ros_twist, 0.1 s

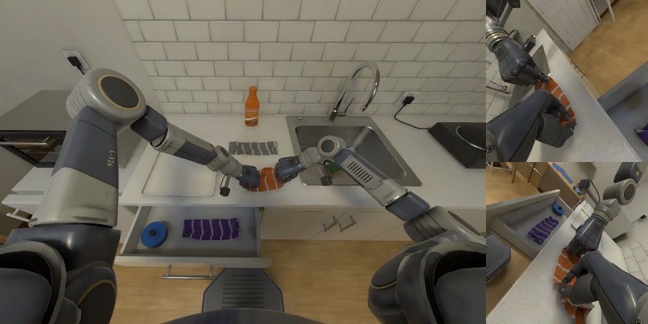R 465 -166 963, 8 0 -100, 1 100 0, 0, tips 15 38 125, 16 52 126, 6 45 63, -10 43 56, -22 42 51. L 457 -30 922, 12 0 -99, 1 100 0, 0, tips 16 -39 121, 17 -55 122, 7 -43 68, -10 -40 61, -21 -40 55. Base. Head 0 52. Camera 110 -1 1540, 62 0 -78, 0 -100 0

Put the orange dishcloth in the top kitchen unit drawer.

right_twist: {linear: {x: 0.000, y: 0.000, z: 0.000}, angular: {x: 0.00, y: 0.00, z: 0.00}}
right_gripper: {position: 0.000}
right_thumb: {thumb_x: 0.000, thumb_y: 0.000, thumb_z: 0.000}
right_index: {index_x: 0.000, index_y: 0.000, index_z: 0.000}
right_middle: {middle_x: 0.000, middle_y: 0.000, middle_z: 0.000}
right_ring: {ring_x: 0.000, ring_y: 0.000, ring_z: 0.000}
right_little: {little_x: 0.000, little_y: 0.000, little_z: 0.000}
left_twist: {linear: {x: 0.000, y: -0.006, z: 0.003}, angular: {x: 0.00, y: 0.00, z: 0.00}}
left_gripper: {position: 0.000}
left_thumb: {thumb_x: -0.005, thumb_y: 0.008, thumb_z: 0.011}
left_index: {index_x: -0.004, index_y: -0.011, index_z: 0.011}
left_middle: {middle_x: 0.000, middle_y: 0.000, middle_z: -0.010}
left_ring: {ring_x: 0.000, ring_y: 0.000, ring_z: 0.000}
left_little: {little_x: -0.005, little_y: 0.002, little_z: -0.016}
cmd_vel: {linear: {x: 0.000, y: 0.000}, angular: {z: 0.00}}
head: {pan: 0.00, tilt: 0.00}
